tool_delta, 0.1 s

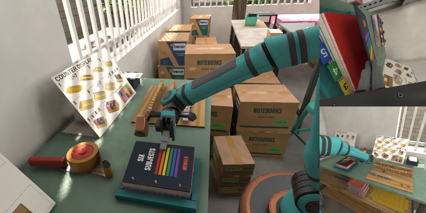R -13 468 522, -21 24 -95, -5 -97 -23, 1. Base. Camera 1369, -3 51 86, 100 5 0

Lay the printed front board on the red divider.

R500500501500500499534 B500500500
